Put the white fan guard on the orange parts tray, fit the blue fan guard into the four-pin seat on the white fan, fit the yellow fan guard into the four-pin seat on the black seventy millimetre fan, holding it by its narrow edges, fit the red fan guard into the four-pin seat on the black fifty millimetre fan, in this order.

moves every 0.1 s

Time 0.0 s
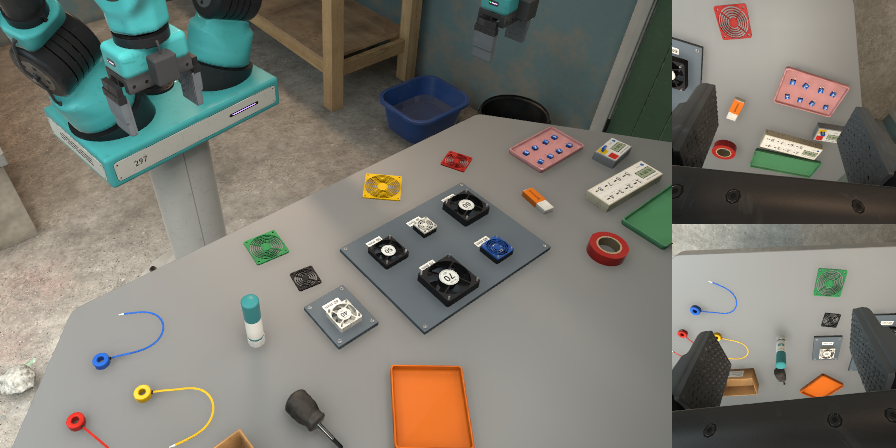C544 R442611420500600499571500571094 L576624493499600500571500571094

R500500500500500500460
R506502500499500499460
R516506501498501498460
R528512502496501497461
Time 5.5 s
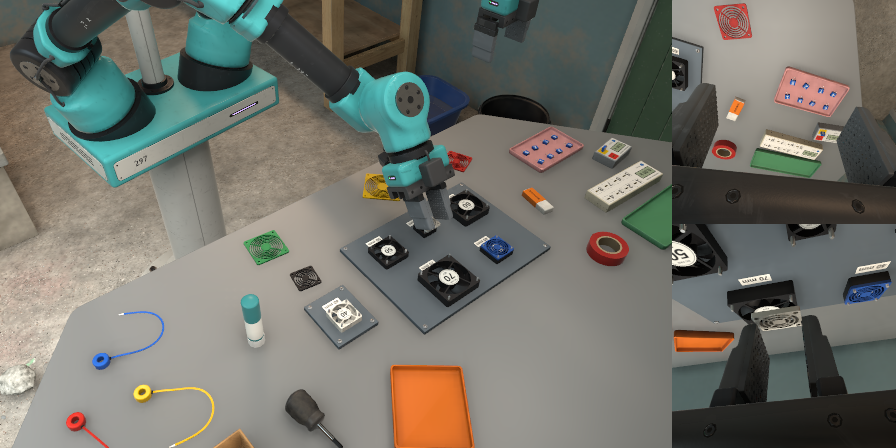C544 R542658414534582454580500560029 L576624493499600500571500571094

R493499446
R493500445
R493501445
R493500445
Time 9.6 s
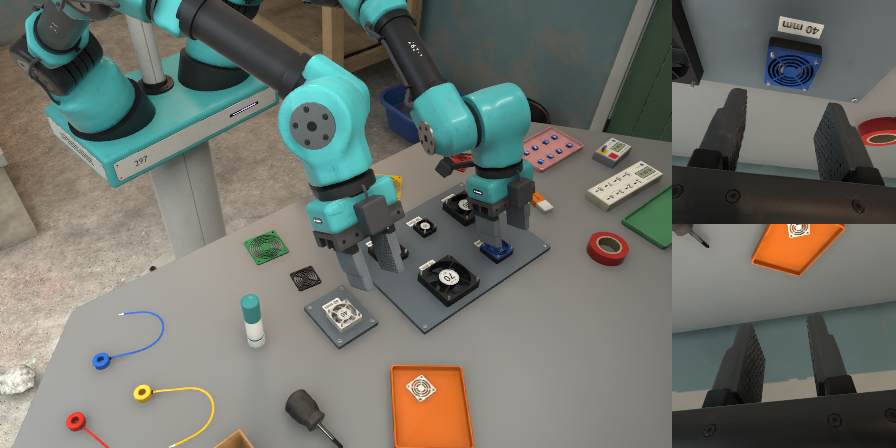C544 R512629363532584457580501560036 L570664413520594472580500559054

R454495529503499503500 L500500500
R455496528503499503500
R453496528504500503500
R454496527504500504500
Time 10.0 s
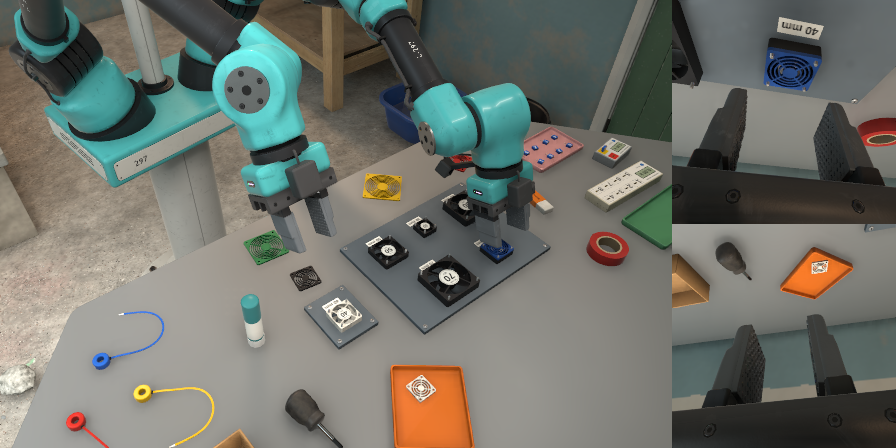C544 R492627376529587461579501561036 L570664413520594472580500559054

R455496528504499504500
R455496528504499503500
R454496528504499503500
R455496527504499503500
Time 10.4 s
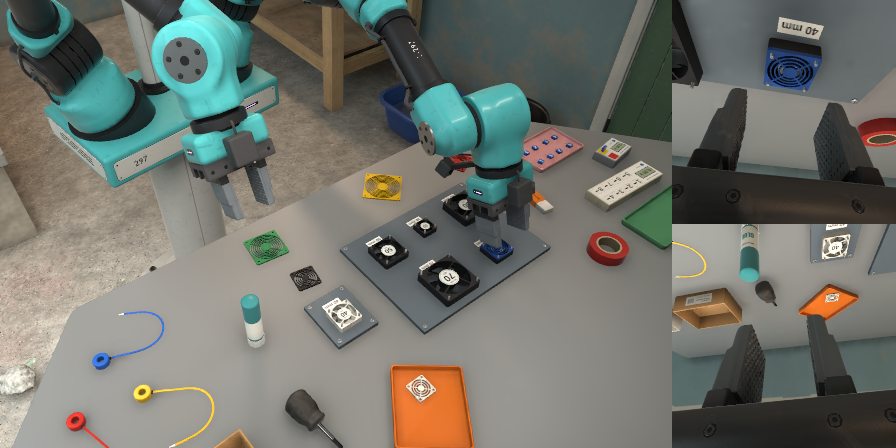C544 R472625389525590465578502562036 L570664413520594472581500559054

R456495527504499504500
R455495528504499504500
R454495529504499503500
R455496528504499503500
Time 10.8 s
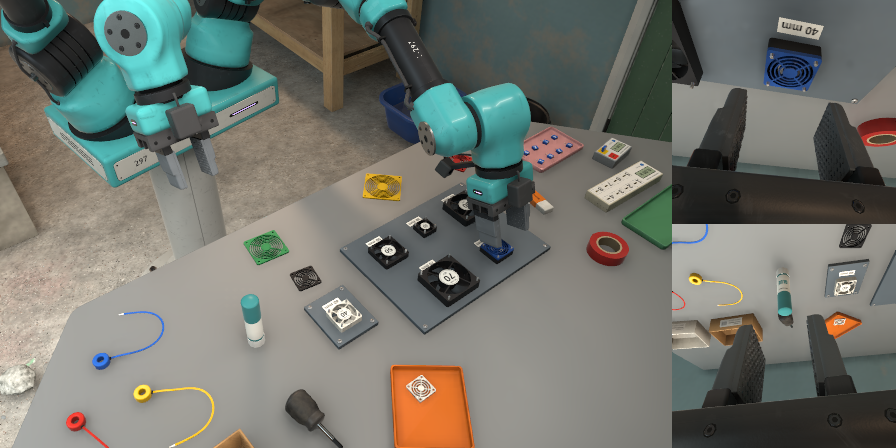C544 R452622401522593471577502564036 L570664413520594472581500559054

R458496526503499503500
R462496523503499503500
R471497518
R480498512502500502500
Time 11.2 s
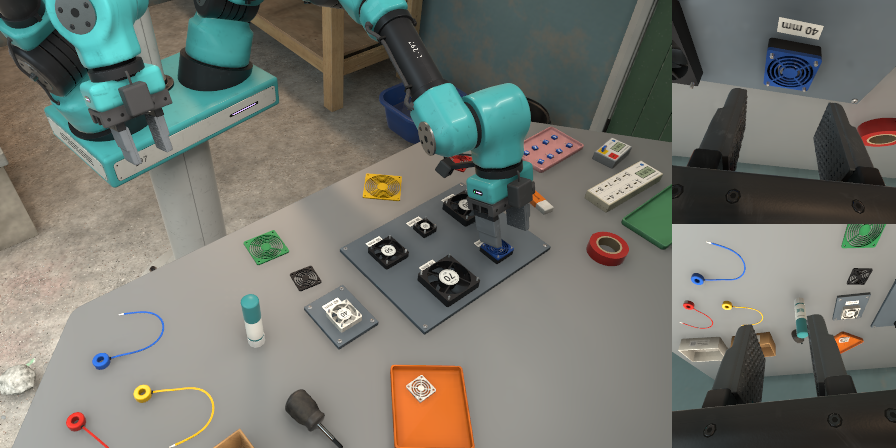C544 R437621411519595474576502565036 L570664413520594472580500559054

R491499505
hold
R500500500
hold
L500501500
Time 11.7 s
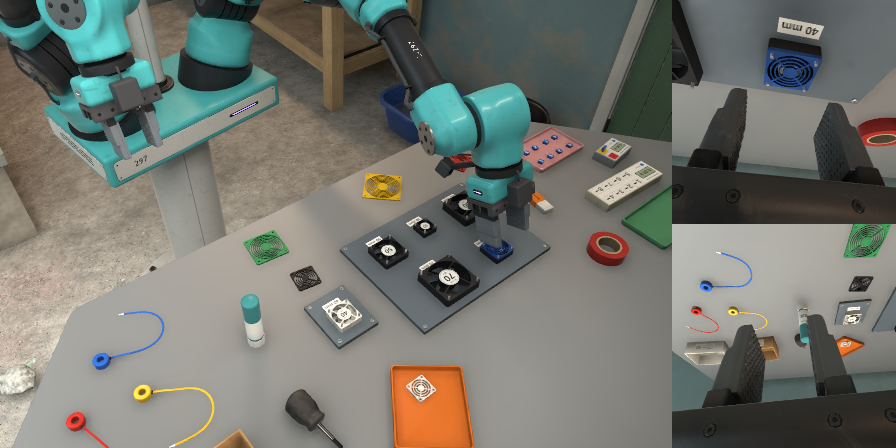C544 R434620413518595475576503565036 L570664413520594472580500559054

L502508499
L503515497501500501500
L503517497
L503513497
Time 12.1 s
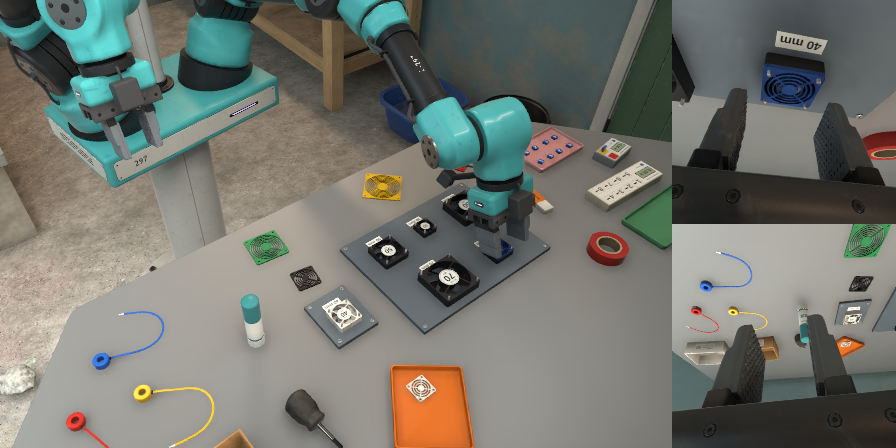C544 R434620413518595475576503565036 L571669412519594473581500559054

L502509498
L501505499
hold
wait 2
L500500500500500500479
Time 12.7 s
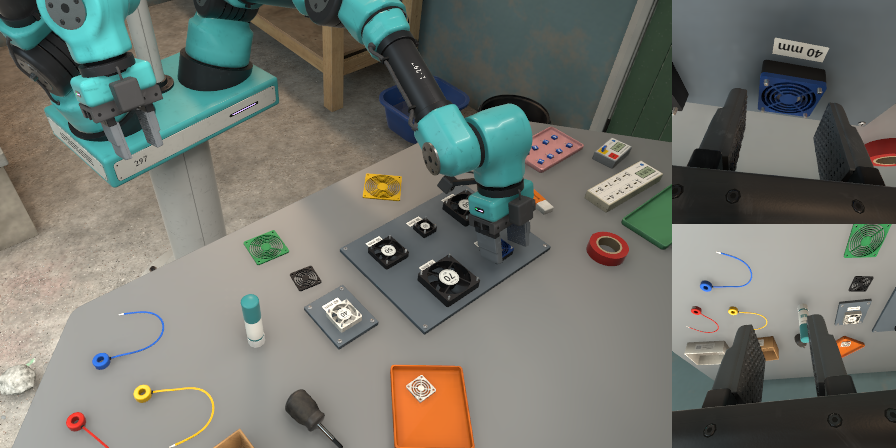C544 R434620413518595475576503565036 L571671412520594473581500559054

hold
hold
hold
hold
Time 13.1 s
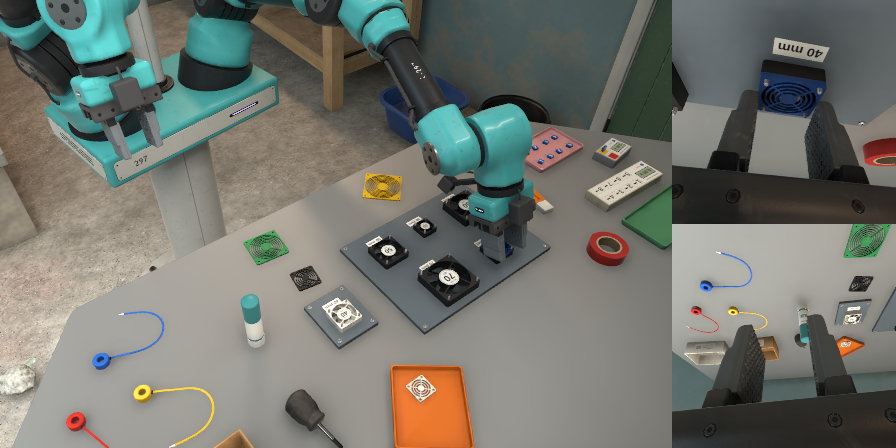C544 R434620413518595475576503565036 L571671412520594473581500559039

hold
L500499500500500500492
L500497500
L500494500
L500493500
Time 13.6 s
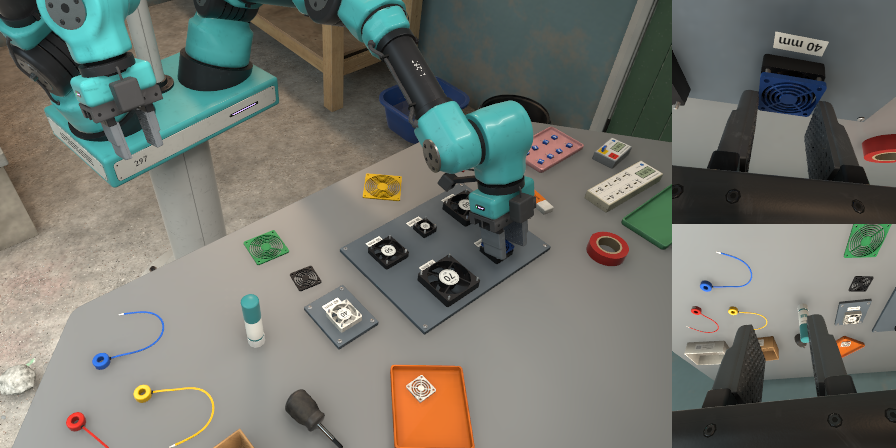C544 R434620413518595475576503565036 L571670412520594473580500559039

L499488499
L498481499
L490476495
L477477488
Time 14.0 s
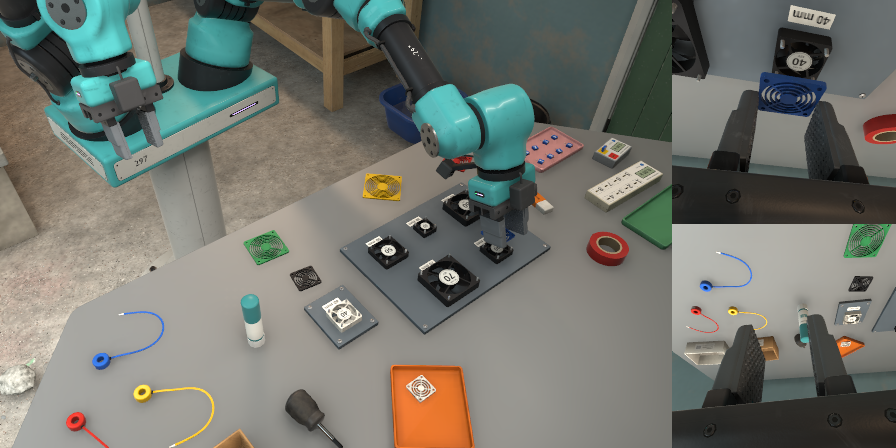C544 R434620413518595475576503565036 L568661410520594473581500559039

L464484481
L457493478
L455498476
L455500476
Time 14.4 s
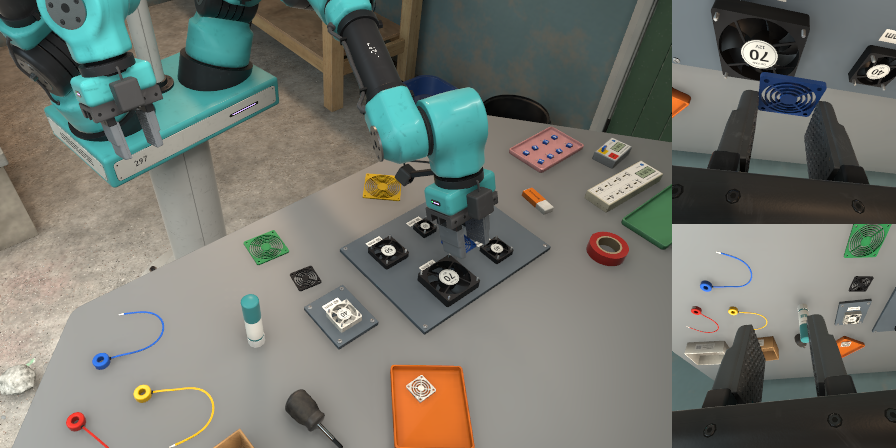C544 R434620413518595475576503565036 L549658400520594473580500559039

L455500477
L454500476
L455501476
L455501477
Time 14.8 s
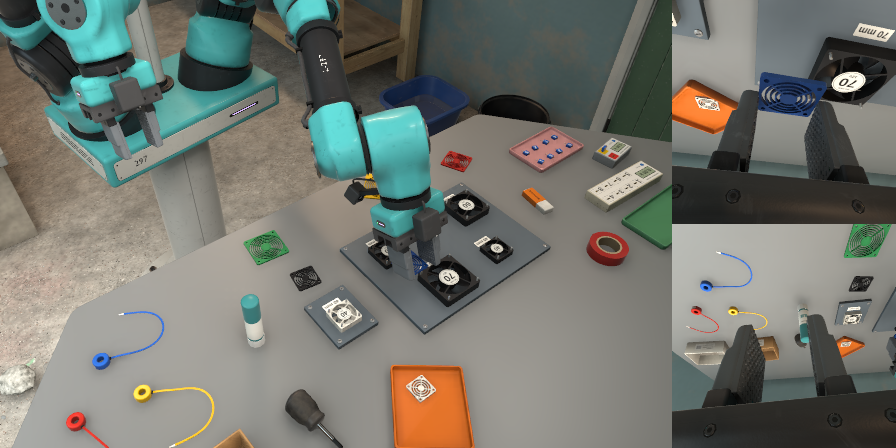C544 R434620413518595475576503565036 L530659390520594473580500559039

L455499476
L454500476
L459504479
L468509483
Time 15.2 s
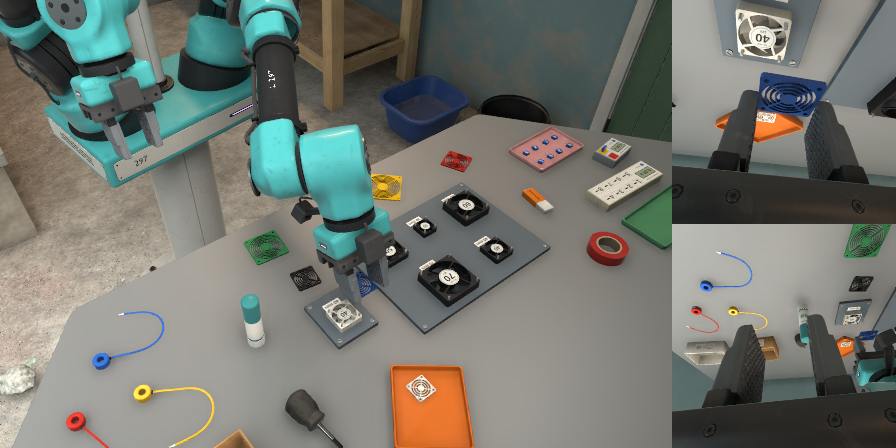C544 R434620413518595475576503565036 L511659381520594473580500559039

L480514489
L491516495
L498515499
L500514500
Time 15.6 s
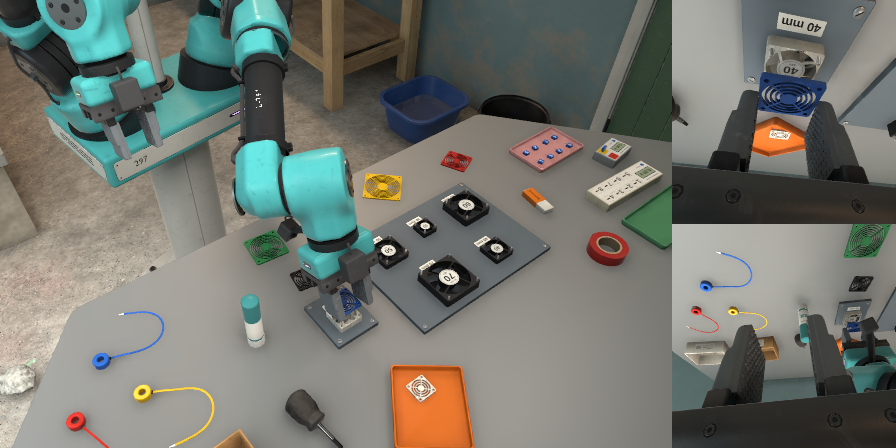C544 R434620413518595475576503565036 L507666379520594473580500559039

L500510500
hold
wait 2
L500501500
L501503500
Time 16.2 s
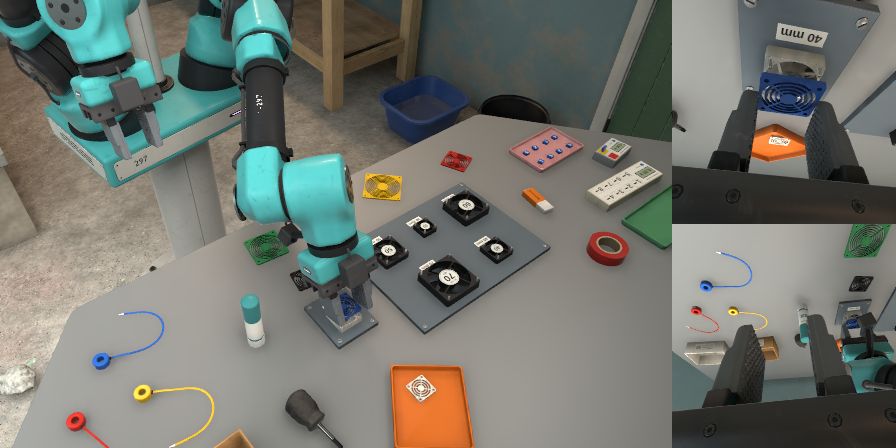C544 R434620413518595475576503565036 L507668378520594473580500559039

L502504499
L501503499
L500502500
L500502500
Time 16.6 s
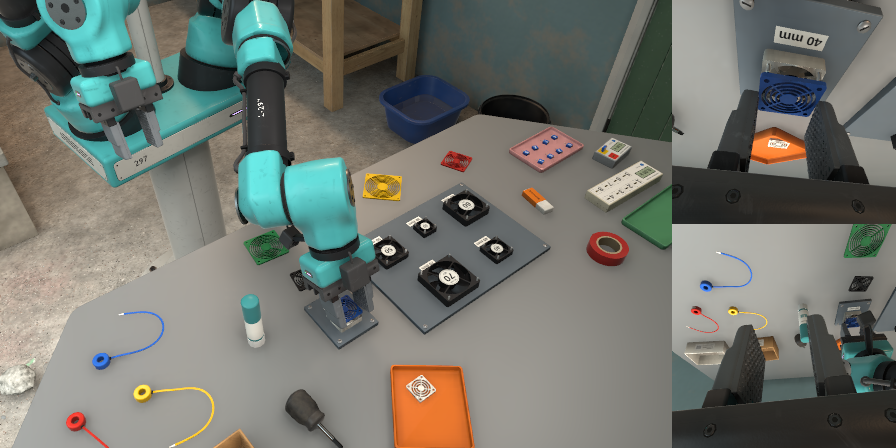C544 R434620413518595475576503565036 L508669378520594473580500559039

L500502500
hold
L500501500
hold
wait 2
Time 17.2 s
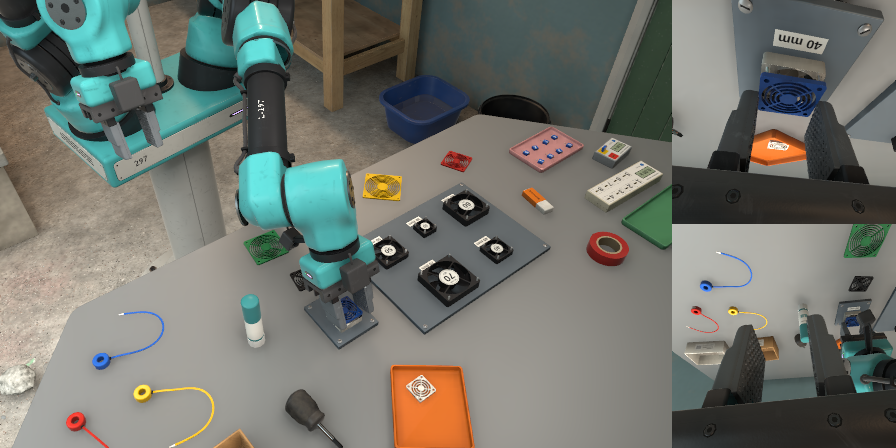C544 R434620413518595475576503565036 L508670378520594473580500559039

L500501501
L499501501
hold
L499501499
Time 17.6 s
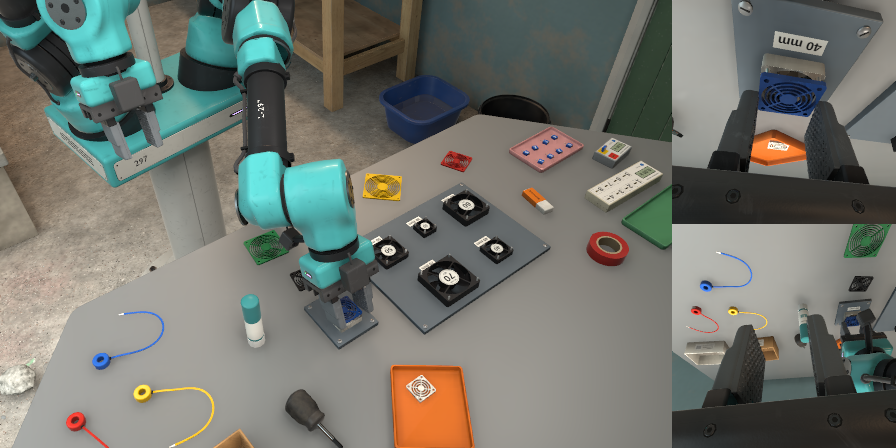C544 R434620413518595475576503565036 L508670378520594473580500559039

L500501499
hold
L501501500
L500502500
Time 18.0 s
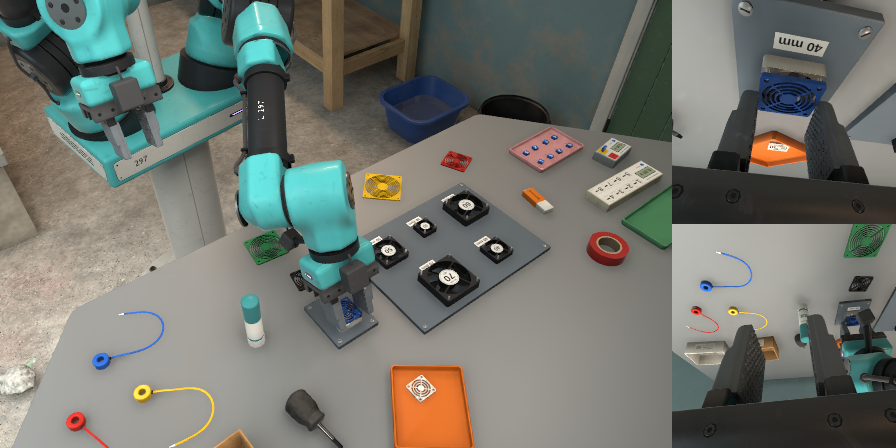C544 R434620413518595475576503565036 L508670378520594473580500559039

L500503500
L500504500
L500503500
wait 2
L500502500500500500511
